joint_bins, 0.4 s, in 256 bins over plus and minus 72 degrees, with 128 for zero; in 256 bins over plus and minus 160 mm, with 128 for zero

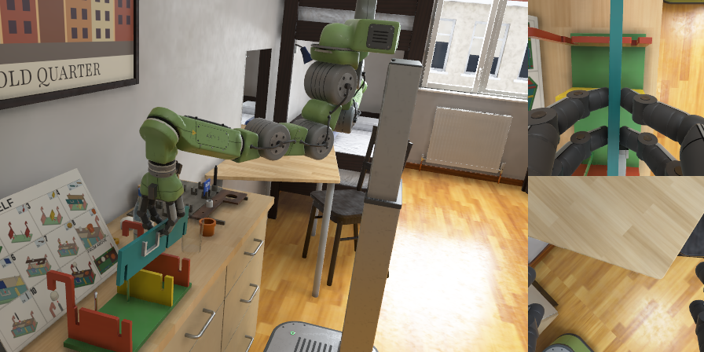R joints 91 -5 81 36 60 -117 89, 161 -721 226, 34 -28 -90, -71 -71 -5, 126, tips 18 -74 147, 18 74 147, -18 74 147, -18 -74 147. L joints 58 20 64 23 66 -145 2, 381 609 204, 7 -15 -99, -100 0 -7, 1, tips 19 7 145, 18 -10 146, -18 -10 145, -18 8 145. Torso joints 762. Base. Camera -92 1504 686, 24 -92 -32, -96 -28 9

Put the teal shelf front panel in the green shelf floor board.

128 128 128 128 128 128 128 255 128 128 128 128 128 128 128 128 128 128 128 128 134 155 95 121 119 137 114 0 128 128 128 128 128 128 128 128 128 128 128 128 128 128 128 128
